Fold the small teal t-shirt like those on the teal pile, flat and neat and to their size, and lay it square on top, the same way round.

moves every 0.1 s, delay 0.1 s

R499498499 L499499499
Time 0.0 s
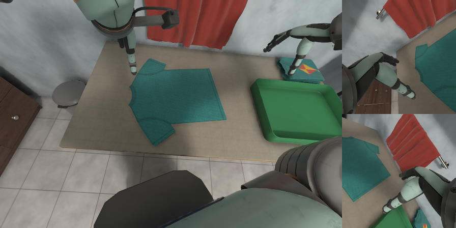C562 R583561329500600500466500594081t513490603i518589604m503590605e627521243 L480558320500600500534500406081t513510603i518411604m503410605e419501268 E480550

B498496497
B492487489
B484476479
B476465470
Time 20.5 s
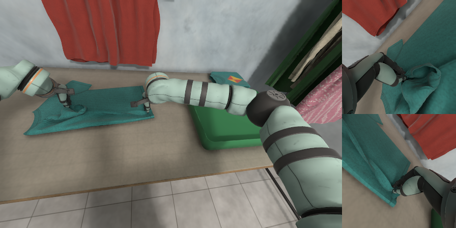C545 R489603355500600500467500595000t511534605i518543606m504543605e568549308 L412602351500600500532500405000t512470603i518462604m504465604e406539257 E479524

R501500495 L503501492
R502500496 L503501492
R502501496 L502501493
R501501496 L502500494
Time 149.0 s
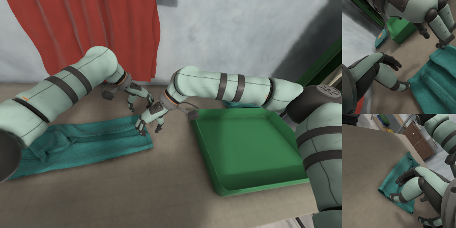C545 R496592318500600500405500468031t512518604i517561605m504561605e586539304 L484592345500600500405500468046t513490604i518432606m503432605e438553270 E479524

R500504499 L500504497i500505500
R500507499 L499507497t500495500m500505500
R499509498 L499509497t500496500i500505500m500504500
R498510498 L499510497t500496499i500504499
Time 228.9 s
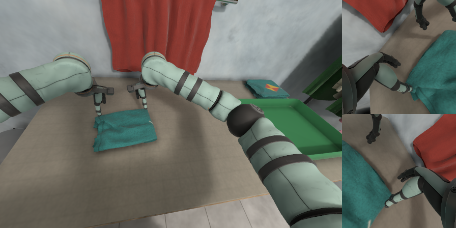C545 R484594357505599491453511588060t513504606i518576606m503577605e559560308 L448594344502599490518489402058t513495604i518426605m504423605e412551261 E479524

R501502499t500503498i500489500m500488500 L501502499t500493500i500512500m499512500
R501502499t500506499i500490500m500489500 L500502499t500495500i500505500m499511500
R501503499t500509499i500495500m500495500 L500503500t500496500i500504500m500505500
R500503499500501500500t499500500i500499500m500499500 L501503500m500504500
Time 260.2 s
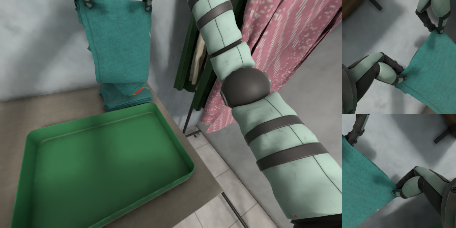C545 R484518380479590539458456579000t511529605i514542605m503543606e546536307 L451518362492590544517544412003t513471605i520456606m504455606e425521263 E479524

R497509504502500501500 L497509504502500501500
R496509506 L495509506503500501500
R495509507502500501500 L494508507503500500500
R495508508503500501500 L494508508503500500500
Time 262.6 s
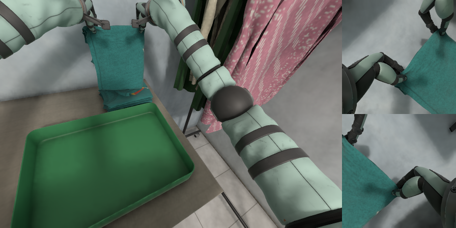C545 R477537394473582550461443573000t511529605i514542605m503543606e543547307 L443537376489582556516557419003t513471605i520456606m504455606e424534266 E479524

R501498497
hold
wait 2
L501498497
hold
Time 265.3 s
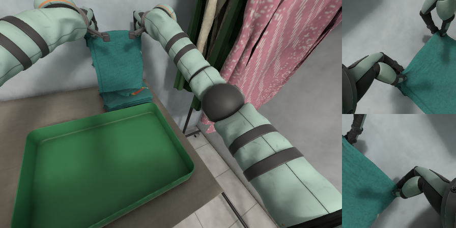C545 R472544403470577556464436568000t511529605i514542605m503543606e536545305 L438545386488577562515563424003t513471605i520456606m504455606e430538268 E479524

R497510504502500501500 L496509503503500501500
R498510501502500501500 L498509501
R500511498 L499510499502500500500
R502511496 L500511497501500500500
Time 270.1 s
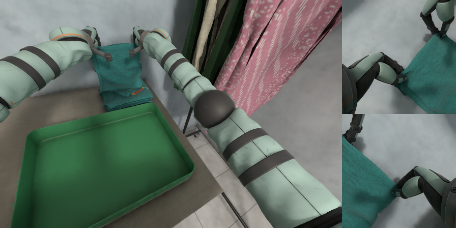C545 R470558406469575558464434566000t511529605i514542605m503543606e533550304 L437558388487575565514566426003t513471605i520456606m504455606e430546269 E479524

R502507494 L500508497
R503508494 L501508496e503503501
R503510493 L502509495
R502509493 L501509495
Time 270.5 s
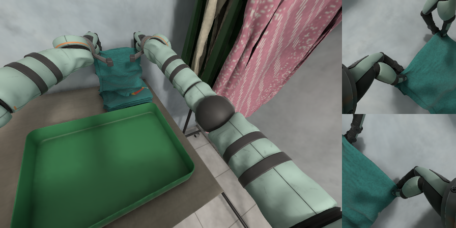C545 R471561406469575558465434566000t511529605i514542605m503543606e535553304 L437561387488575565514566426003t513471605i520456606m504455606e430547269 E479524

R502509493 L501510495
R503510493 L501510494
R503510492 L502509493
R504509492499500500500 L503508492499500500500
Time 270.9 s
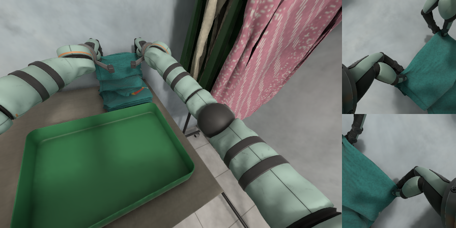C545 R472567404469575558464434566000t511529605i514542605m503543606e539561305 L438567386488575565514566426003t513471605i520456606m504455606e427551268 E479524

R504508492 L504508492
R504506492 L504507492
R504506492 L502506492
R503504493499500499500 L502504493499501500500
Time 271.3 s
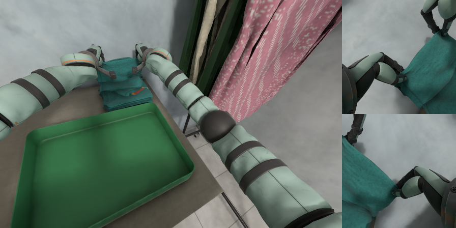C545 R473571401469576558465435567000t511529605i514542605m503543606e542566304 L439571384487576564514565426003t513471605i520456606m504455606e424554267 E479524

R502503494 L503504493
R501501495
hold
hold
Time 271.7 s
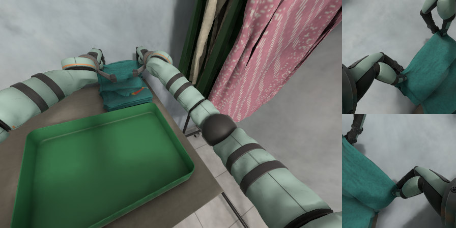C545 R474572400470577557464436568000t511529605i514542605m503543606e543567304 L440572382488576563514564425003t513471605i520456606m504455606e423555266 E479524

hold
hold
L500498498
L500498499
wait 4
B499500500
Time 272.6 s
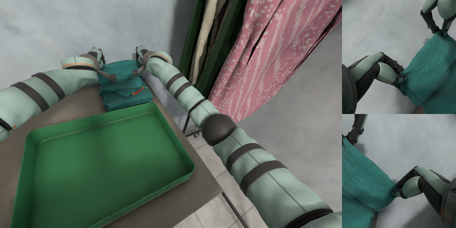C545 R474572400470577557464436568000t511529605i514542605m503543606e543567304 L440572383488576563514564425003t513471605i520456606m504455606e424555266 E479524

B490498500
B476496500
B465494500
B464494500
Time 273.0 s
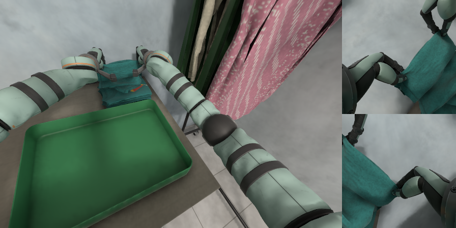C546 R474573399470577556464436568000t511529605i514542605m503543606e544567304 L440573382488577563514564424003t513471605i520456606m504455606e423554266 E479524

B473496500
B488498500
hold
hold
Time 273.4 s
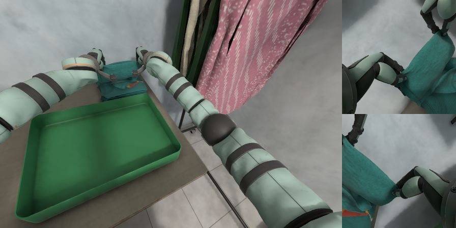C545 R473572401470576557464435567000t511529605i514542605m503543606e542568306 L439572384488576564514565425003t513471605i520456606m504455606e423555268 E479524

hold
hold
hold
hold
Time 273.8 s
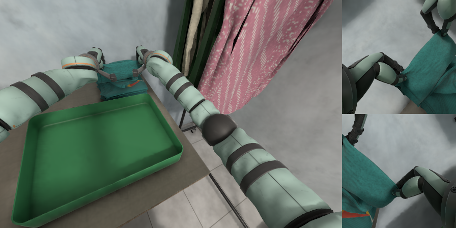C545 R474572400470576557464435567000t511529605i514542605m503543606e543568305 L440572383488576564514565425003t513471605i520456606m504455606e423555267 E479524

hold
hold
hold
hold
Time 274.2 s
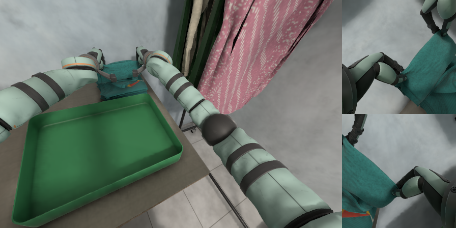C545 R474572400470577557464436568000t511529605i514542605m503543606e543567304 L440572383488576563514564425003t513471605i520456606m504455606e424555266 E479524

L500498497
hold
hold
hold
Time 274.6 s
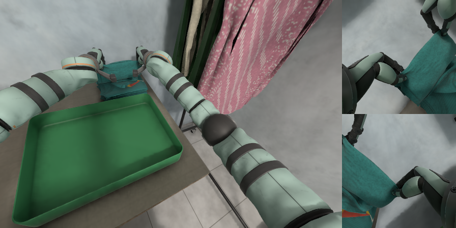C545 R474572400470577557464436568000t511529605i514542605m503543606e543567304 L440573383488576563514564425003t513471605i520456606m504455606e424555266 E479524

hold
R502500496 L501500496
R502503495 L502502494
R502505494499500500500 L503504493499500500500
R503505493 L503505492
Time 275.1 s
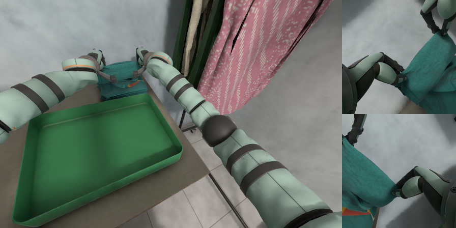C545 R474573399470577557464436568000t511529605i514542605m503543606e544569304 L440573382488576563514564425003t513471605i520456606m504455606e423556266 E479524

R503506493499500499500 L503506491499500499500
R503507493499500499500 L503506490
R504508492 L504507490499500500500
R504508492499500499500 L504508491498499500500
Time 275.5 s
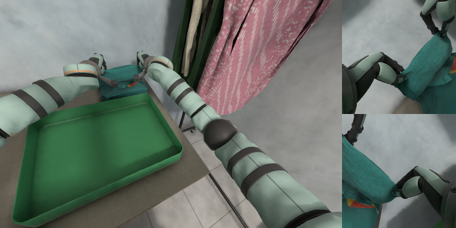C545 R475577397471578555463437569000t511529605i514542605m503543606e546572303 L441577379488577562514563424003t513471605i520456606m504455606e420558265 E479524

R504509492498500499500 L505508491
R504508492 L505509490499500499500
R504509492499500499500 L504509490498500499500
R503509492498500499500 L503509491498500500500
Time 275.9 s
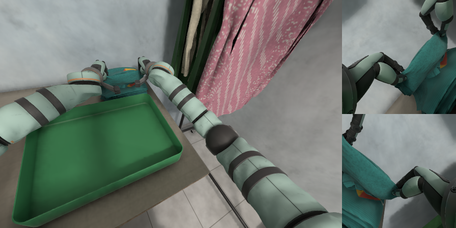C545 R477581394471579554463439570000t511529605i514542605m503543606e549576302 L443581375488579560515561423003t513471605i520456606m504455606e419562263 E479524

R503509492 L503509492498500500500
R503508492499500499500 L504509492
R504508493499500499500 L504508492499500500500
R503507493498500499500 L503508493498501500500
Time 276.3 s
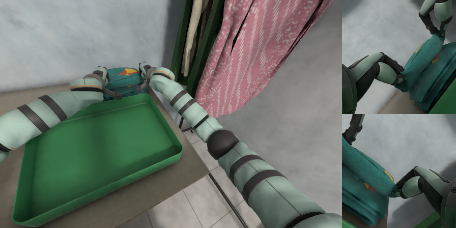C545 R478587391473581552462441571000t511529605i514542605m503543606e551581300 L445587372488581558516559421003t513471605i520456606m504455606e417565262 E479524

R503506494 L502507494
R502506494 L502506494499500499500e501501500
R502504495499499500500 L502505495
R502503496 L502503496499500500500
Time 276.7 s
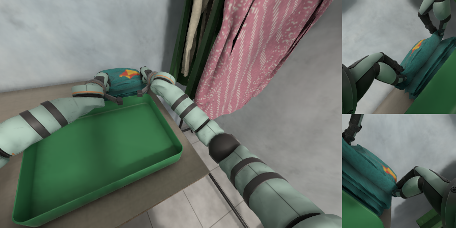C545 R479590389473582551462443572000t511529605i514542605m503543606e553583300 L446590370489582556516557420003t513471605i520456606m504455606e417566261 E479524

R501502497 L502502497
hold
hold
hold
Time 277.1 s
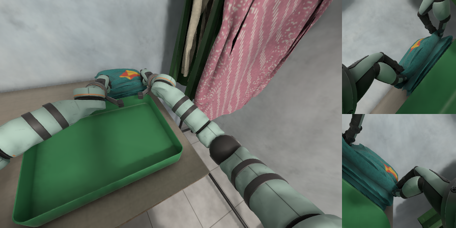C545 R480591389473582550461443572000t511529605i514542605m503543606e553584299 L447592369489582556516557419003t513471605i520456606m504455606e417567261 E479524

L500498498
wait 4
Rt503518493i502488495m501493496 Lt501483494i497511495m499506496
R501498498499501499500t503509497i503496498m501501498 L500499498499500500500t500492497i498503498m499499498
R501499498t502497499i502510501m501511499 Lt500503499i499491500m499491499
R500499498499500499500t501492500i502514500m501512499 L500499499498500499500t500508500i499487500m500488500
R500499498498500499500t500491500i501516500m500513500 Lt500509500i499488499m500489500
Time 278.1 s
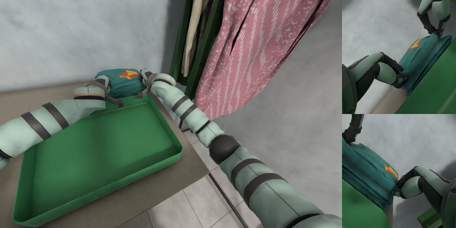C545 R480592388474583549461444573005t513529604i517545605m503548605e553583300 L447592369489583554516556418008t513471604i518451606m503451605e417567261 E479524

Rt500493500i501510500 L500498498499500500500i499493499
R501499498499500499500t500497500m500503500 L500499498498500500500t500503500i500498499m500498500
R501499498499500499500i500501500
R500499499499500499500 L501499498499500500500i500501500
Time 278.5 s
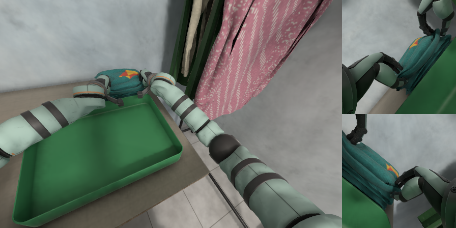C545 R480592388475585547460447575024t513521605i518558605m503558605e553583300 L447592369490585552516553417024t513479604i517442605m503442605e417566262 E479524

Rt500501500 Lt500499500
R500498498499500500500 L500498499i500499500
Lt500494499i500502499m500502499
Lt501490498i500505499m500504499
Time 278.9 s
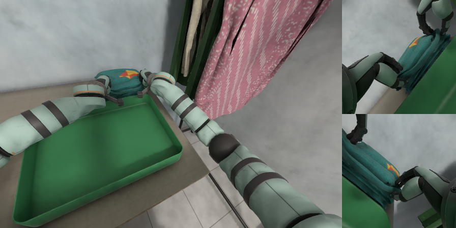C545 R480592388476585546460448575023t513522605i518557605m504557605e553582300 L447593369490585551516552416023t513478604i517442605m503443605e417566262 E479524

Lt501489498i500506499
hold
Lt500498500m500502500
Lt499501500
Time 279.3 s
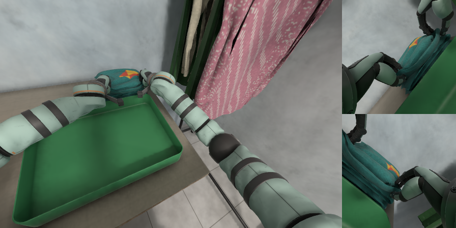C545 R480592388476585546460448575023t513522605i518557605m504557605e553582300 L447593369490585551516552416009t514468602i517448604m503447604e417566262 E479524

Lt499503501i500499501
R501498498499500499500 L501498497499500499500t499503501
R502497496497500498500 L502497496497500499500t500503501
R502496495496500498500 L502496495495500499500m500500501
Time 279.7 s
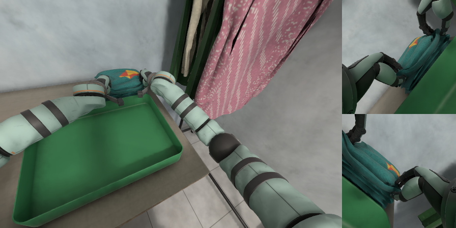C545 R480592388477587544459450577023t513522605i518557605m504557605e553582300 L447593368490586550517551415012t513472604i517447605m503448604e417565262 E479524

R502496494495500498500 L503496494494500499500
R503495494494500497500 L503495494493500499500
R503493495494500496500i500499500 L503494495493500498500t500501500
R502491496494500496500 L502491496493500498500
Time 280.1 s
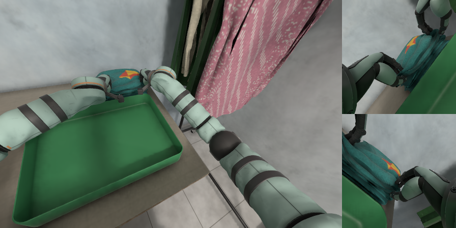C545 R481591386481591537457459580023t513522605i518557605m504557605e552580301 L448591366492591541517542411013t513473604i517447605m503447605e418563263 E479524

R501488496494500497500 L502488496493500499500
R501485496494500497500 L502486496494500499500
R501483497495500497500 L501483497494500499500t500505501i500496501m500495500
R501483498495500498500 L500483497494500499500
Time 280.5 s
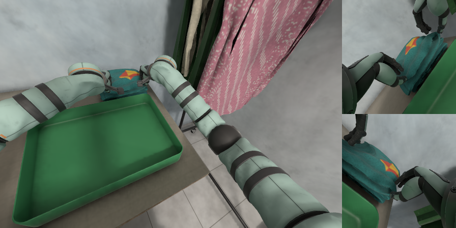C545 R482586384485595529455468584023t513522605i518557605m504557605e550574303 L449586365494595531518532407015t513474604i517446605m503447605e419558264 E479524

R501488498 L500488498i500497500m500496500
R500495498499500499500
R500498499
hold
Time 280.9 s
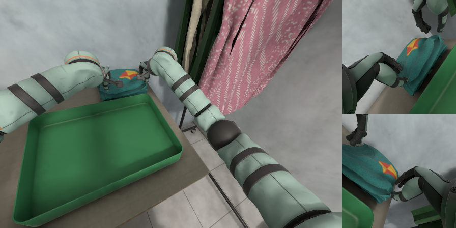C545 R482583384486596526455471584023t513522605i518557605m504557605e549572304 L449584365495596529518529406022t513478605i518443605m503443605e420556265 E479524

hold
R500496498499500500500 L499496498499501500500
R499494498498500499500 L498493498498502500500
R498491497498500498500 L497491499497502499500
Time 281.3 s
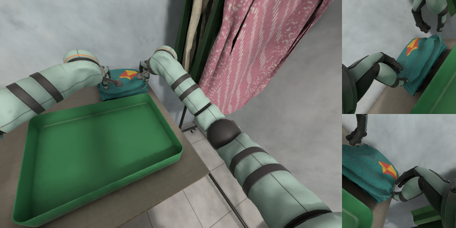C545 R482582384487596524455473585023t513522605i518557605m504557605e548571304 L449583365495596527517528405022t513478605i518443605m503443605e419555265 E479524

R498489497497500498500 L495489499496503499500
R498488498496500498500 L494488499496503499500
R497487497496500498500 L494487499495503499500
R498487497496500498500 L495486499495504500500
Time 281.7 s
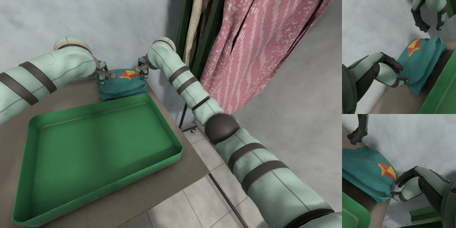C545 R481578384490598519454479586023t513522605i518557605m504557605e544566305 L446578365497598521513521403022t513478605i518443605m503443605e420552265 E479524

R498486497495500498500 L495486499495504500500
R498486497495500497500 L495486499495504499500
R498488497496500497500 L495488499495504499500
R498489497497500498500 L496489499496503500500
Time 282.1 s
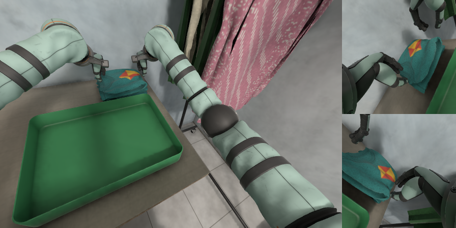C545 R480573383494599512453487587023t513522605i518557605m504557605e540559305 L444573366499599513507513401022t513478605i518443605m503443605e423547267 E479524

R499490497497500499500 L497491498497502500500
R500493497 L498492498498502500500
hold
hold
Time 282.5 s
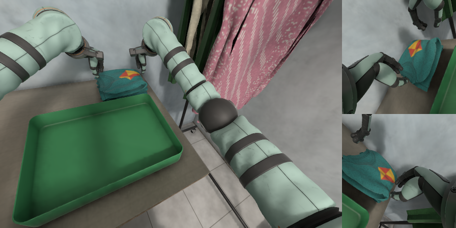C545 R479571383495599509453490588023t513522605i518557605m504557605e538555305 L443571366500600510504510401022t513478605i518443605m503443605e425545267 E479524

hold
Lt505498500i500495501m500499500
Lt526486497i501478500m500486503
Lt540470486i503456492m500466502
Lt539455472i504449482m500441489
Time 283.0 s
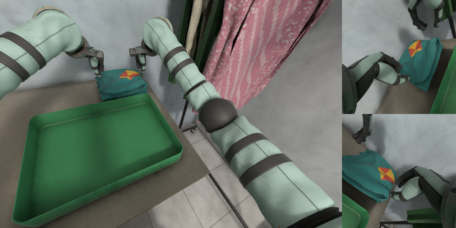C545 R479571383495599509453490588023t513522605i518557605m504557605e538555305 L443571366500600510504510401029t535468603i518423606m503430608e425545267 E479524

Lt517449463i503461481m501443479
Lt494458467i502479485
Lt487475481i501491492
Li501494493m500494494
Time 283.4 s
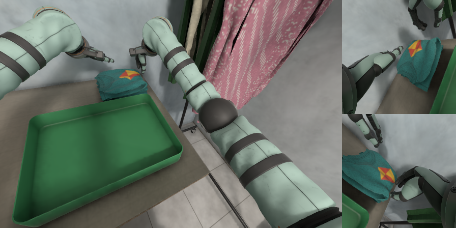C545 R479571383495599509453490588023t513522605i518557605m504557605e538555305 L443571366500600510504510401024t551416565i522384586m504374589e425545267 E479524

Lt496497498i501495495m500497497
Rt505502500i500505501m500501500 Lt498499500
Rt526514497i501522500m500510502
Rt541530486i503543492m499540501
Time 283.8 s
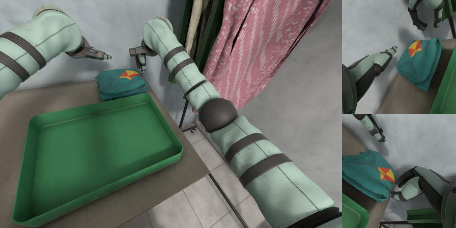C545 R479571383495599509453490588023t515523605i518559606m504558605e538555305 L443571366500600510504510401025t547413563i523379581m504371586e425545267 E479524

Rt539545472i504553480m500555493
Rt517551463i503541479m500559478
Rt494543467i502521486
Rt488525481i501508493
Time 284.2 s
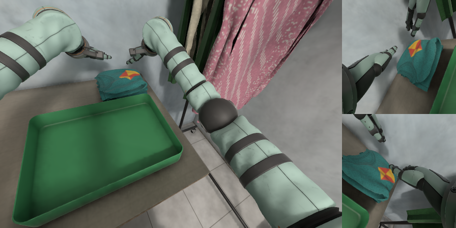C545 R479571383495599509453490588033t560570575i522613589m503617596e538555305 L443571366500600510504510401025t547413563i523379581m504371586e425545267 E479524

Rt492508494i501506494m500506494
Rt495503499
R502499496499500499500 L501499495499500500500
R504499494497500498500 L503499492497500500500
